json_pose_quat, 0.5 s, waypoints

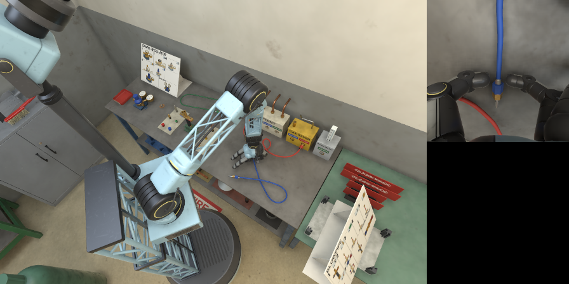R 555 245 2, 0 -1 -100, -98 19 0, 25, tips 0 -25 157, 30 125 157, 0 23 159, -30 124 157. Base. Camera 278 -404 1344, 6 55 -84, 94 -32 -15
{"arm": {"position": [0.555, 0.245, 0.002], "rotation": [0.003, 0.636, -0.772, 0.004], "gripper": 0.025, "thumb": [0.000, -0.025, 0.157], "index": [0.030, 0.125, 0.157], "middle": [0.000, 0.023, 0.159], "ring": [-0.030, 0.124, 0.157]}, "base": [0.000, 0.000, 0.000]}

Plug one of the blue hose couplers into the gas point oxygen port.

{"arm": {"position": [0.555, 0.245, 0.000], "rotation": [0.003, 0.635, -0.772, 0.003], "gripper": 0.015, "thumb": [0.000, -0.021, 0.158], "index": [0.030, 0.124, 0.157], "middle": [0.000, 0.017, 0.160], "ring": [-0.030, 0.125, 0.157]}, "base": [0.000, 0.000, 0.001]}
